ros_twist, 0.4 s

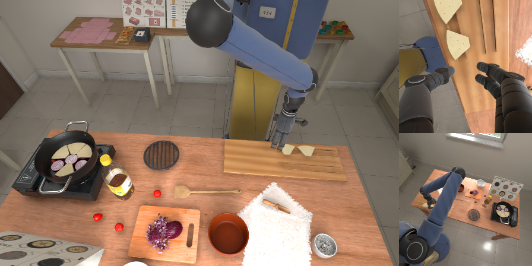R 495 79 96, 2 -1 -100, 98 -22 2, 47, tips 0 -35 176, 15 34 178, -15 34 178. Base. Camera 1222 -150 970, -63 -13 -77, -17 98 -3

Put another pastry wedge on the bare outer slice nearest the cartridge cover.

twist: {linear: {x: -0.011, y: 0.066, z: -0.005}, angular: {x: 0.00, y: 0.00, z: 0.27}}
gripper: {position: 0.072}
thumb: {thumb_x: 0.000, thumb_y: -0.015, thumb_z: 0.000}
index: {index_x: 0.000, index_y: 0.013, index_z: 0.000}
middle: {middle_x: 0.000, middle_y: 0.015, middle_z: 0.000}
cmd_vel: {linear: {x: 0.000, y: 0.000}, angular: {z: 0.000}}
